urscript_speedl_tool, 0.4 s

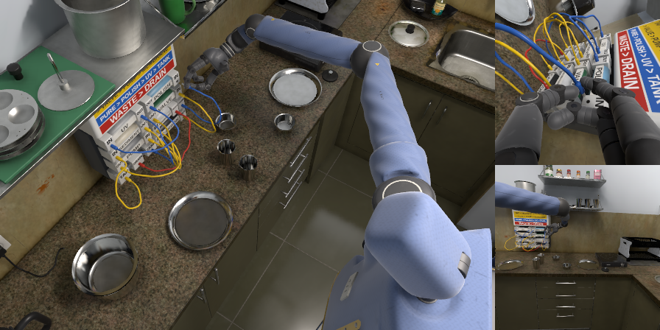R -215 1170 1140, -75 42 -52, -50 -86 3, 0, tips 0 -9 167, 15 13 178, -15 -25 119. Base. Camera 1502, 0 83 55, 100 0 0

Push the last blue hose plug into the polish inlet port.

speedl(in_tool([-0.015, 0.010, 0.004, 0.00, -0.02, 0.01]), a=5)
rq_move(255)
set_thumb([0.000, 0.000, 0.000])
set_index([0.000, 0.000, 0.000])
set_middle([0.000, 0.000, 0.000])
set_base([0.000, 0.000, 0.000])
